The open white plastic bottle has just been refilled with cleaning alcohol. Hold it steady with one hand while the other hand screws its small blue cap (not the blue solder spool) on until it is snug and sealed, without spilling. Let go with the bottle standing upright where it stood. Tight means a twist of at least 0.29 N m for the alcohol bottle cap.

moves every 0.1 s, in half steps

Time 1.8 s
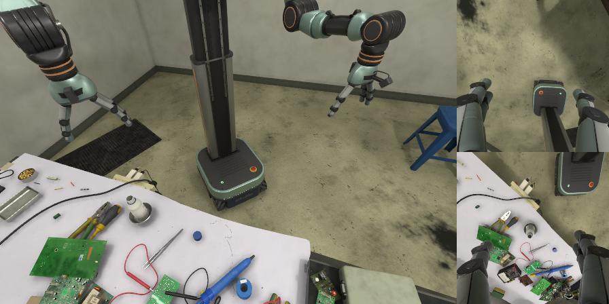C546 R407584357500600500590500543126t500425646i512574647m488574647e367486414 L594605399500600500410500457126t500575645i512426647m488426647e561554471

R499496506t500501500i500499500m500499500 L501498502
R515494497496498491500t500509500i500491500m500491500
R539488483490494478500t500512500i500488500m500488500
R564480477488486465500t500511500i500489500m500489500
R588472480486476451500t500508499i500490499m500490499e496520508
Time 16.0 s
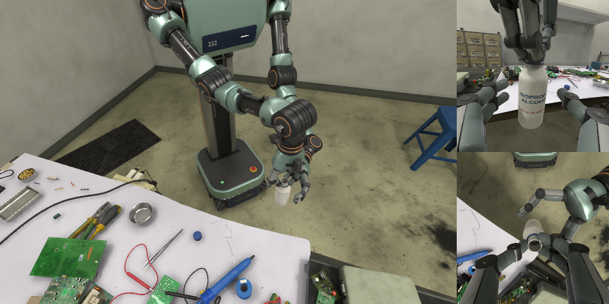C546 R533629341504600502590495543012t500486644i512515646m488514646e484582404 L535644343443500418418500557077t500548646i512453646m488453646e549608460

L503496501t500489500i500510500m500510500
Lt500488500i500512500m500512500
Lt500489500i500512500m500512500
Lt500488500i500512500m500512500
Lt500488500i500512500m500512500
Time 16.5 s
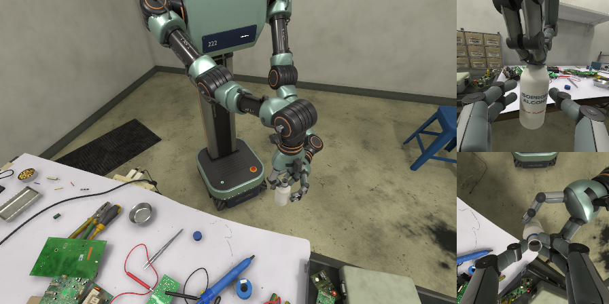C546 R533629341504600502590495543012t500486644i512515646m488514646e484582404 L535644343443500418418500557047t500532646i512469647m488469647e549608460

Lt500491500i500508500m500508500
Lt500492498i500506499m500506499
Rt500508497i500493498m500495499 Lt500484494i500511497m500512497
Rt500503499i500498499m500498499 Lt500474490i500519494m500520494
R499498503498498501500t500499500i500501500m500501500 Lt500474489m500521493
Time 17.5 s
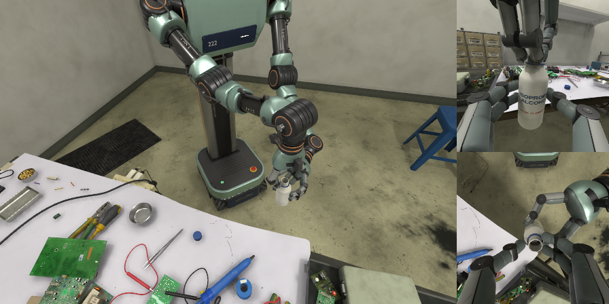C546 R533628341504600502590496544031t500476645i512524646m488524646e484582404 L535644343443500418418500557036t500526645i512473646m488473647e549608460

R497478502t500479500i500519500m500520500
R497470502500496500500t500486500
R489468498500492500500i500507500m500507500
R461472486500484500500
R432482472498478501500
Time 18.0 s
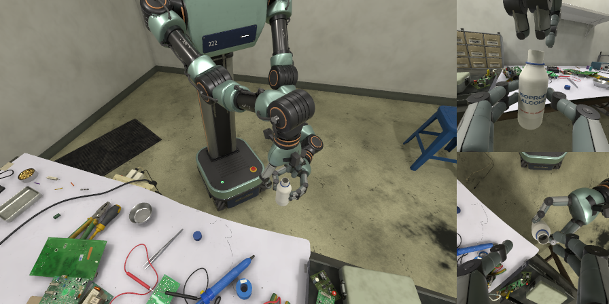C546 R527621338504600502585496552065t500459645i512540647m488540646e482581402 L535644343443500418418500557036t500526645i512473646m488473647e549608460

R413502466498474501500
R406520466500472500500
R406534466500472500500
R408544469498472501500
R410552472498472501500
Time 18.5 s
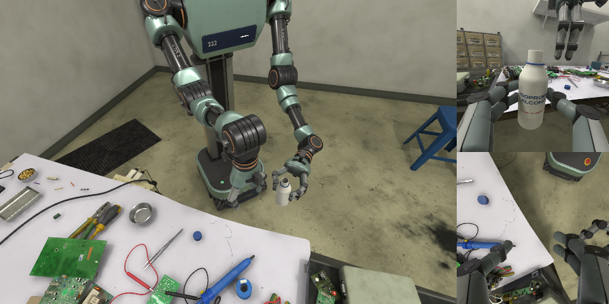C546 R504629330503600502571497571065t500459645i512541647m488541646e468589398 L535644342443500418418500557036t500526645i512473646m488473647e549608460

R414556474498472501500
R414558474497472502500
R417558475498472501500
R414560474498470501500
R417556475498472501500
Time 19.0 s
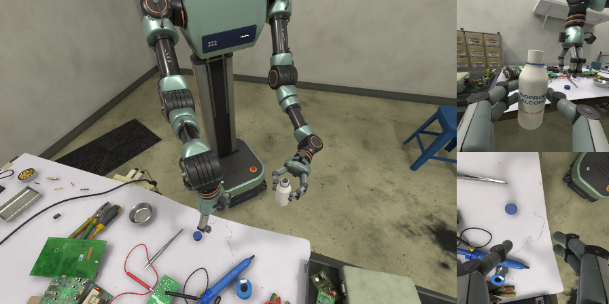C546 R479647321501600501546498589065t500459645i512541647m488541646e452594396 L535644343443501418418500557036t500526645i512473646m488473647e549608460

R422552479498474501500
R433546481498478501500
R446536486498482501500
R467518491498488501500
R483508497
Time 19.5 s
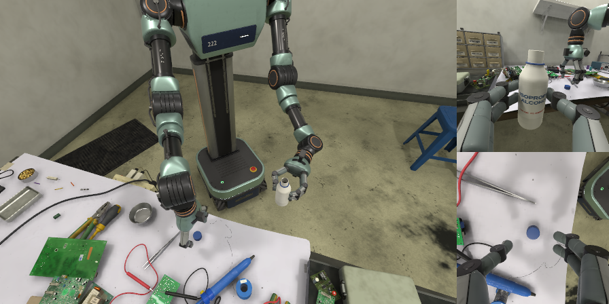C546 R464657317500600501531499595065t500459645i512541647m488541646e444593394 L535644342443501418418500557036t500526645i512473646m488473647e549608460

hold
hold
hold
hold
hold
R502496503
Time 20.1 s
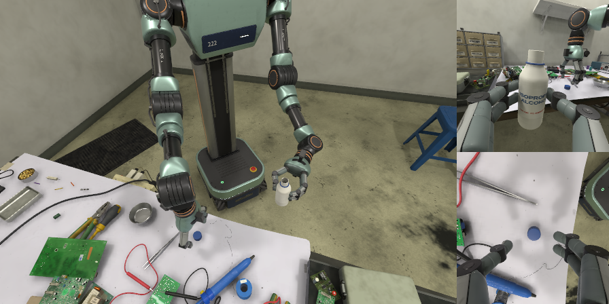C546 R464657317500600501531499595065t500459645i512541647m488541646e444593393 L535644342443500418418500557036t500526645i512473646m488473647e549607459

R503496505
hold
hold
hold
R499506503t500509500i500492500m500491500
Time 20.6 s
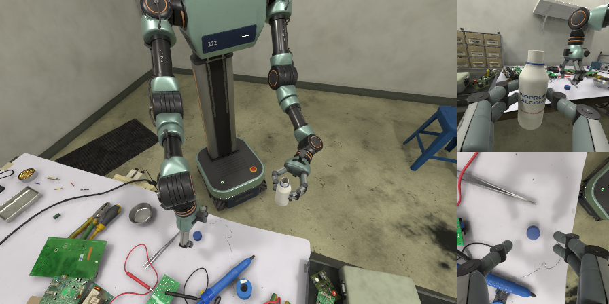C546 R464657317500600501531499595065t500459645i512541647m488541646e444593394 L535644342443500418418500557036t500526645i512473646m488473647e549607459

R498518504t500512500i500488500m500488500
R498530504t500512500i500488500m500488500
R498536504t500511500i500488500m500488500
R499532503t500511500i500488500m500488500
R499520503t500511500i500488500m500488500
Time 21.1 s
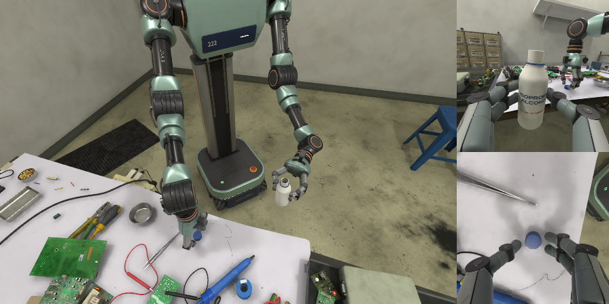C546 R464665317500600501531499595033t500475645i512525647m488525646e445592393 L535644342443501418418500557036t500526645i512473646m488473647e549608460

R499508503t500505500i500495500m500496500
Rt500506498i500494498m500495498
Rt500515494i500488495m500489496
Rt500517493i500485495m500487495
R499498503
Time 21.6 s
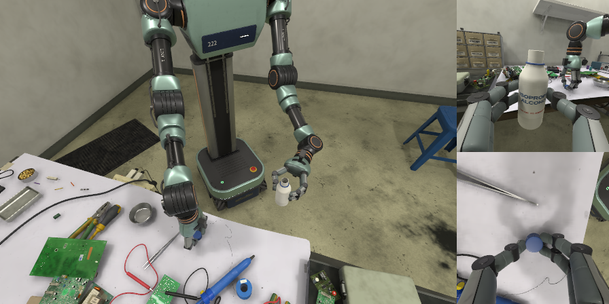C546 R464667317500600501531499595018t500482644i512519646m488516645e445592393 L535644342443500418418500557036t500526645i512473646m488473647e549608460

hold
Rt500515494i500486495
R499494503m500490497
R499482503
R501468504
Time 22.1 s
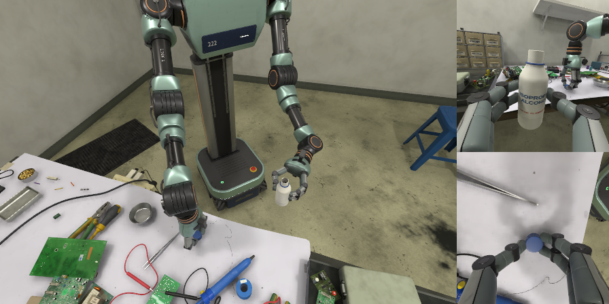C546 R464666317500600501531499595018t500483644i512518646m488516645e445592393 L535644342443500418418500557036t500526645i512473646m488473647e549608459

R513450508
R529434514
R550430519t500516493i500485494m500488496
R568432524502500499500t500519492i500483494m500486495 Lt500475491i500522493m500523492
R580436527t500521490i500481492m500485494
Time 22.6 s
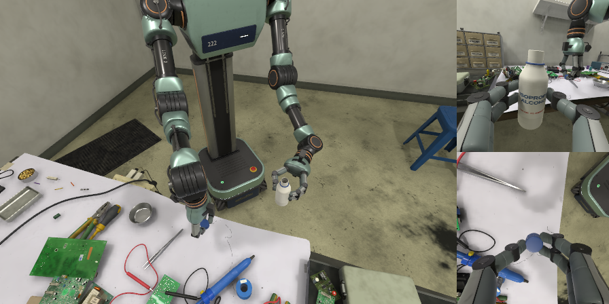C546 R474650320501600501531499595017t500483644i512518646m488516645e448595396 L535644343443500418418500557036t500526645i512473646m488473646e549607459

R583442528503500501500t500522489i500480492m500484493
R585444531t500517493i500484494m500488496
R584444530502500499500t500515494i500486495m500490496
R584444530502500499500
R584444530t500515494
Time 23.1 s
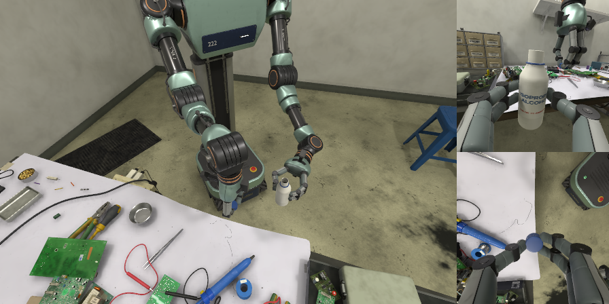C546 R497635327501600502531498595017t500483644i512518646m488516645e463591397 L535644342443500418418500557036t500527645i512474646m488473646e549608459

R582448531503500501500
R586450533503500498500
R587458534
R587464534502500499500
R582478533
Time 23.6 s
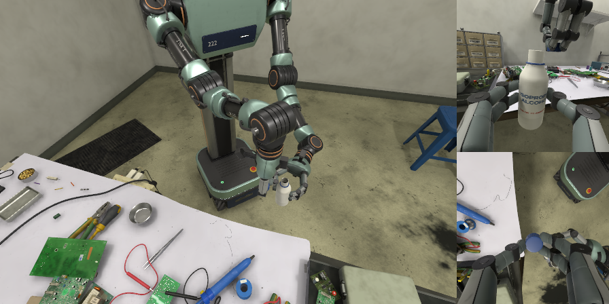C546 R520623335501600504531495595017t500483644i512518646m488516645e478582399 L535644343443500418418500557036t500527645i512474646m488473646e549608460

R573490532502500499500
R554498526
R534500518
R514500510
R503498505
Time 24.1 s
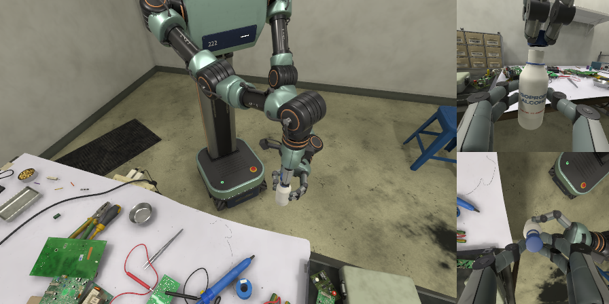C546 R534623341502600505531494595017t500483644i512518646m488516645e485576401 L535644343443500418418500557036t500527645i512474646m488473646e549608460

hold
hold
hold
hold
R496498501
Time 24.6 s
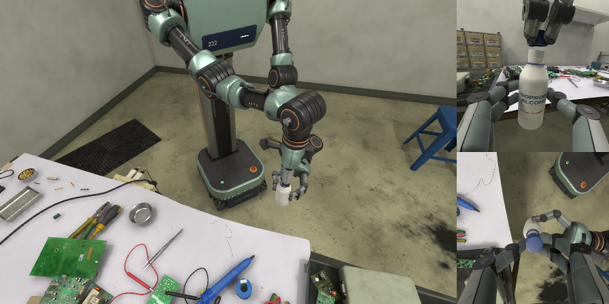C546 R534623341502600505531495595017t500483644i512518646m488516645e485576401 L535644343443500418418500557036t500527645i512474646m488473646e549608460

hold
R497498502
hold
hold
R501500504
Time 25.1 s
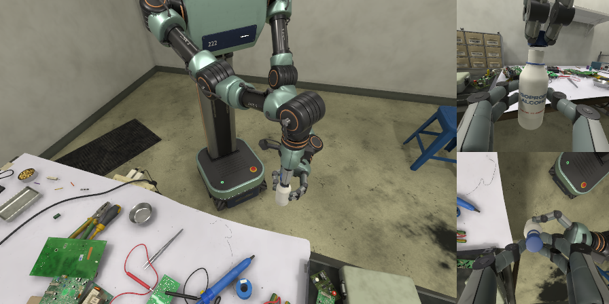C546 R533623340502600505531494595017t500483644i512518646m488516645e485576401 L535644343443500418418500557036t500527645i512474646m488473646e549608460

R503502505500498500500
R502504503500492500500
R499504503500482500500
R499504503500466500500
R499502503500454500500
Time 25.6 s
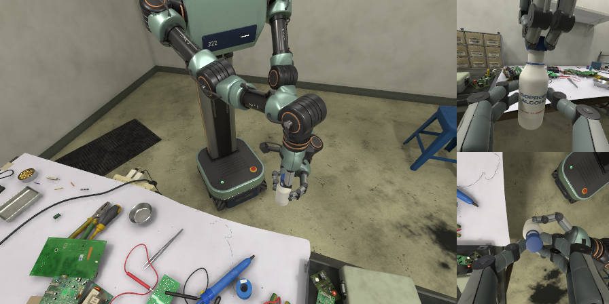C546 R534624341501600506517494598017t500483644i512518646m488516645e485575401 L535644343443500418418500557036t500527645i512474646m488473646e549608460

R501502504500446500500
R501504504499444498500
R499504506499448498500t500516494i500485495m500489496
R498502504498456501500t500515494i500486495m500490496
R498500504498474501500
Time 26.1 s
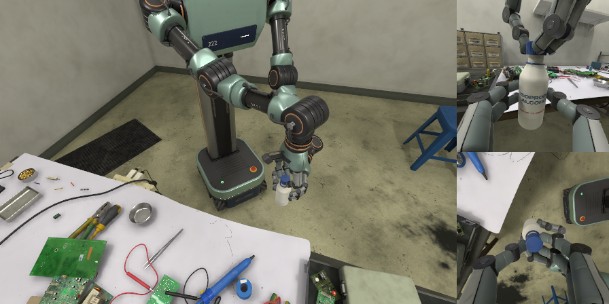C546 R534626341499600505470495595017t500483644i512518646m488516645e486574401 L535644343443500418418500557036t500527645i512474646m488473646e549608460

hold
hold
hold
R498502501
R498506501500504500500
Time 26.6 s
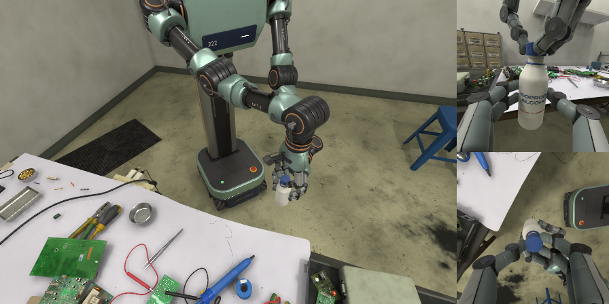C546 R534626341498600505466495594017t500483644i512518646m488516645e486574401 L535644343443500418418500557036t500527645i512474646m488473646e549608460

R497504502500526500500
R497500502500554500500
R496498501500582500500
R494498502500602500500
R494500502500612500500
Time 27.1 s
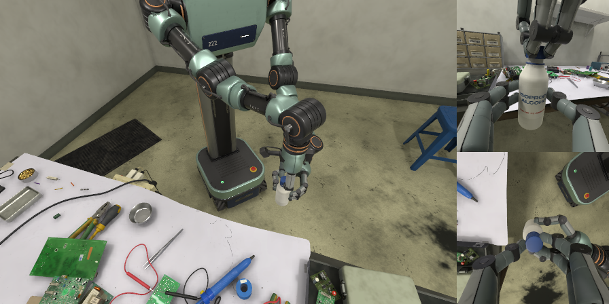C546 R534627341501600505524495597017t500483644i512518646m488516645e485576401 L535644343443500418418500557036t500527645i512474646m488473646e549607460

R494500502500610500500t500516493i500485495m500489496
R495500503500612500500t500519492i500483494m500487495
R496498505500610500500t500521490i500481492m500485494
R495498506500612500500t500522489i500480492m500484493
R495498506500612500500
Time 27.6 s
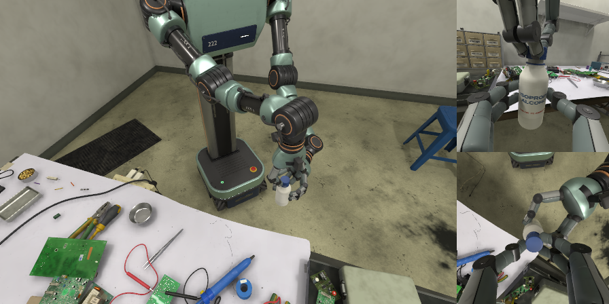C546 R533627341505600502592495539017t500483644i512518646m488515645e484582404 L535644343443500418418500557036t500527645i512474646m488473646e549607459

R496500505500612500500
R496500505500612500500
R497500507500612500500
R499498506500612500500
R502498506500612500500
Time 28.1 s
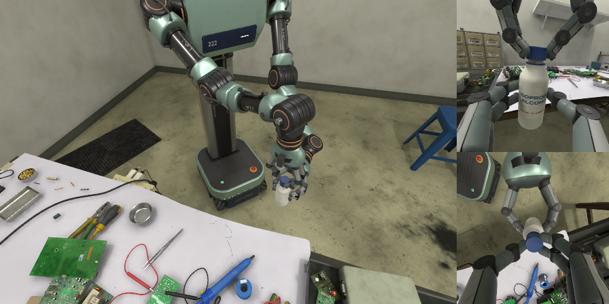C546 R533627342504600496573494432017t500483644i512518646m488515645e484585407 L535644343443500418418500557036t500527645i512474646m488473646e549607459

R502498506500612500500
R502498506500612500500
R501500504501614502500
R502498503500612500500
R502498503500612500500
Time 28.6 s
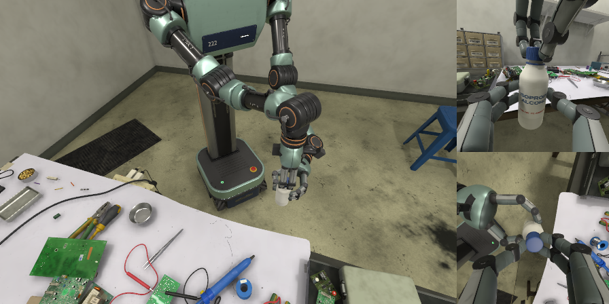C546 R533627342499600495477495403017t500483644i512518646m488515645e486583408 L535644343443500418418500557036t500527645i512474646m488473646e549607459

R502498503500604500500
R501498502500598500500
R501498502500586500500t500519492i500482493m500486495
R500498500500578500500t500514495i500486495m500490497
R498498501498566501500t500515494i500485495m500488496
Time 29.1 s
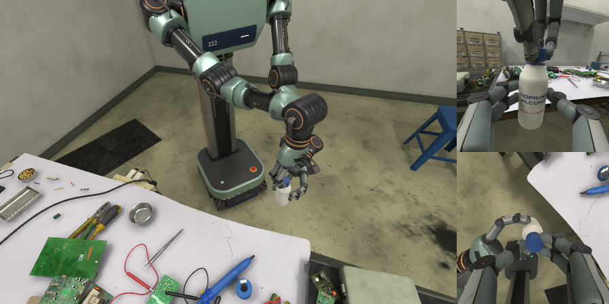C546 R534628342496600498411495454017t500483644i512518646m488516646e487579405 L535644343443500418418500557036t500527645i512474646m488473646e549607459

R498498501498556501500t500518492i500483493m500485494
R499498503500534500500t500520491i500481493m500483493
Rt500521490i500480492m500482492 Lt500476492i500522492m500524491
R497498502500504500500
hold
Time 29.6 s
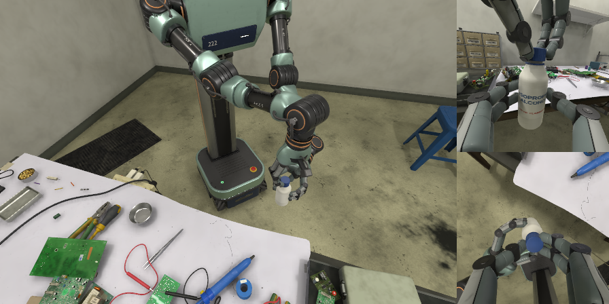C546 R534627342495600499403495478017t500483644i512518646m488516646e487578404 L535644343442500418418500558036t500526645i512473647m488473647e550607459

Lt500482495i500517494m500518494
Lt500494499i500506499m500506499
Lt500501500i500499500m500499500
R498498504500502500500 Lt500502500i500498500m500498500
Lt500503500i500497500m500497500
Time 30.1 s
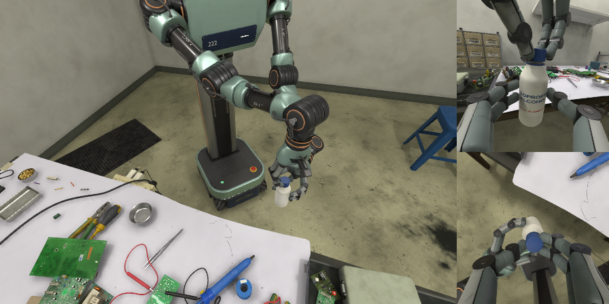C546 R534628342495600499402495478017t500483644i512518646m488515645e487578404 L535644343442500418418500558040t500528645i512472647m488471647e550607459

R499498503500500500500 Lt500503500i500496500m500496500
R498498501t500516493i500484494m500488495 Lt500513500i500489500m500489500
R487496492500498500500t500514495i500486495m500490496 Lt500524500i500481500m500482500
R474496479 Lt500524500i500480500m500480500
R453496464500496500500 Lt500514500
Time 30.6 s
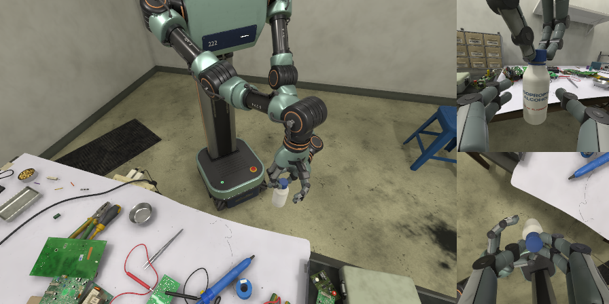C546 R533628341495600499403495478017t500482644i512518646m488515645e486578403 L535644343443500418418500557071t500546646i512458647m488458647e549608460

R433496452500494500500 L497498502
R417496443498494501500t500517493i500485495m500489496 Li500497499
R410496443498494501500t500519491i500483493m500487494
R406494446500494500500t500521490i500481493m500485494
R406494448500494500500t500522489i500480492m500485493
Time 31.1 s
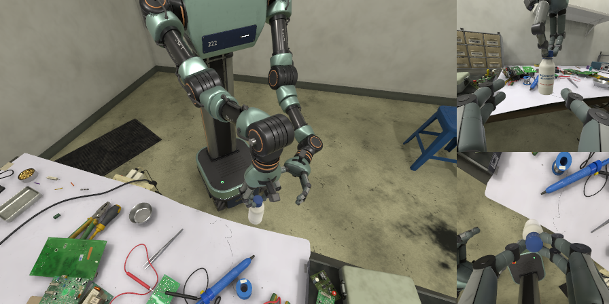C546 R510627325495600499404494472017t500483644i512518646m488515645e474579395 L535644342443500418418500557090t500554646i512447647m488447647e549608460

R407494450498494501500
R405496451499494503500
R403496451499494503500
R404496452498494501500
R402494456498494501500
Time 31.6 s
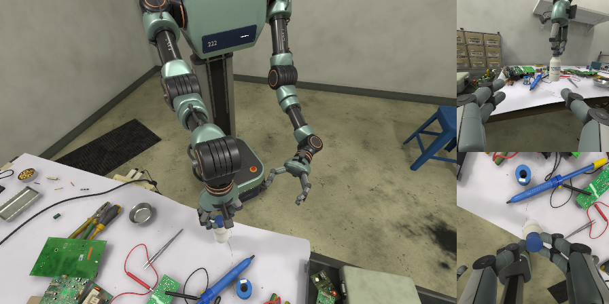C546 R486627312493600498406493467016t500483644i512518646m488515645e460577386 L535644343443500418418500557090t500554646i512447646m488447647e549608460

R401494462500492500500
R396494473500492500500
R396494490498494501500
R391494508498494501500
R392496524498494501500
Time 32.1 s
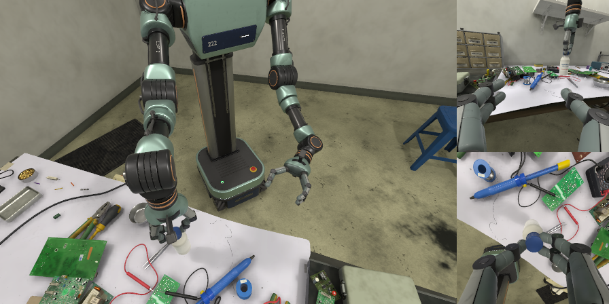C546 R455626305493600497408493461016t500483644i512518646m488515645e443579384 L535644342443500418418500557090t500554646i512447646m488447647e549608460

R402496541499494503500
R408496557501494502500
R413496568500494500500
R416496575500494500500
R420498577501494502500
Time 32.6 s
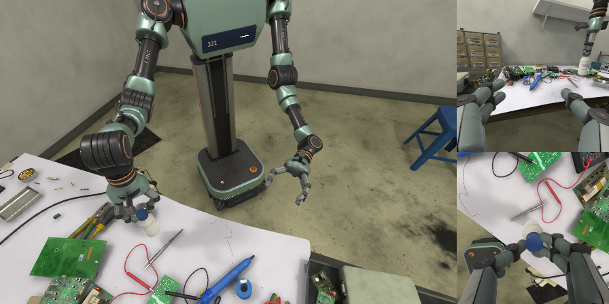C546 R430626320492600496411491455016t500483644i512518646m488515645e416592396 L535644342443500418418500557090t500554646i512447646m488447647e549607459

R423500575501494502500
R430504571501496502500
R438510562500496500500
R459516543502496499500
R478520525
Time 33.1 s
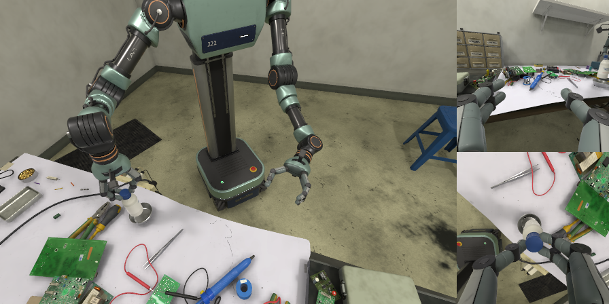C546 R413629337491600495414490450016t500483644i512518646m488515645e387588411 L535644343443500418418500557090t500554646i512447646m488447647e549607459

R494512509
R499502503
hold
hold
hold
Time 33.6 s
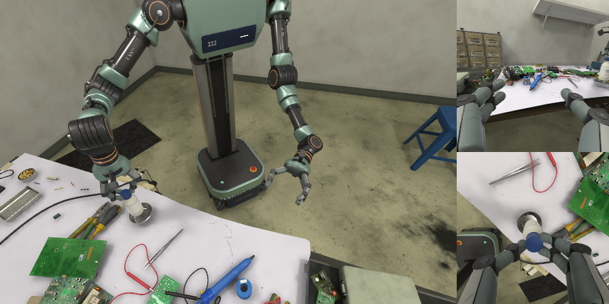C546 R412631338492600496414491450016t500483644i512518646m488515645e386587412 L535644342443500418418500557090t500554646i512447646m488447647e549607459

hold
R502496503
hold
R502496503
hold
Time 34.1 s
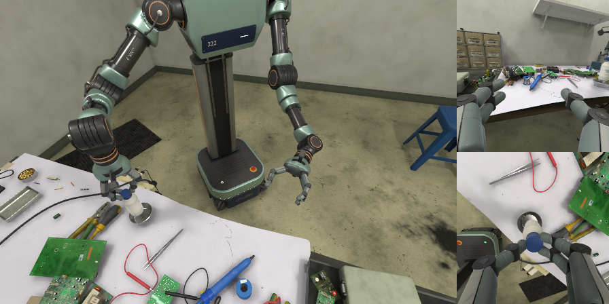C546 R412631338492600496414491451016t500483644i512518646m488515645e386588412 L535644342443500418418500557090t500554646i512447646m488447647e549607459

hold
R501508502
R502522503
R501528504
R501526504
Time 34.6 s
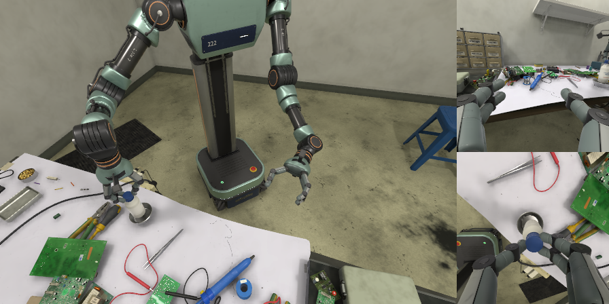C546 R412635338492600496414491450016t500483644i512518646m488515645e387590413 L535644342443501418418500557090t500554646i512447646m488447647e549607459

R501518502
R501512502
hold
hold
Ri500479491m500486494
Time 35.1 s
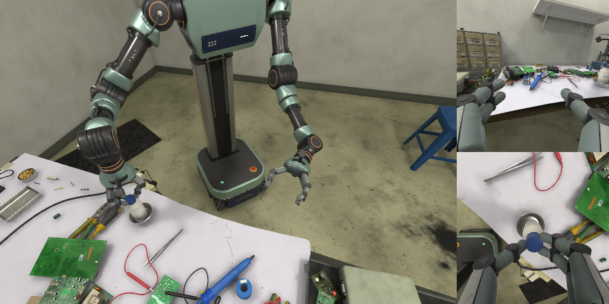C546 R413639338492600496414491451016t500483644i512518646m488515645e388591413 L535644342443501418418500557090t500554646i512447646m488447647e549607459

hold
R501498504t500516493i500484494m500489496
Rt500506498i500494498m500496499
R499496503500498500500t500499500i500501500m500501500
Rt500498500i500502500m500502500
